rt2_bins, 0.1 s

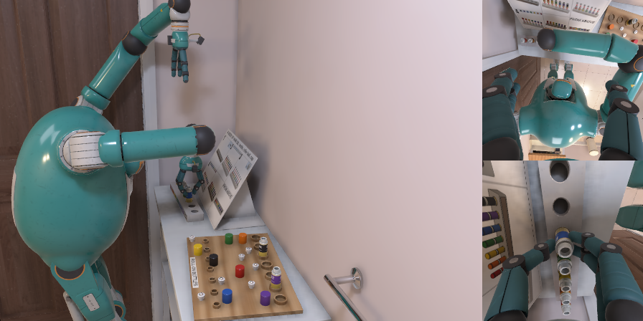R 377 52 71, -7 0 -100, -100 -1 7, 16, tips 0 -17 145, 12 16 147, -12 16 146. L 340 -4 528, 0 0 -100, 0 -100 0, 126, tips 0 75 145, 12 -74 147, -12 -74 147. Base. Camera 30 -1487 723, 32 89 -32, 94 -33 3

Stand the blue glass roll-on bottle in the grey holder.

0 128 128 125 128 128 128 251 128 128 128 128 128 128 128 128 128 128 128 128 128 128 128 0 128 128 128 128 128 128 128 128 128 128 128 128
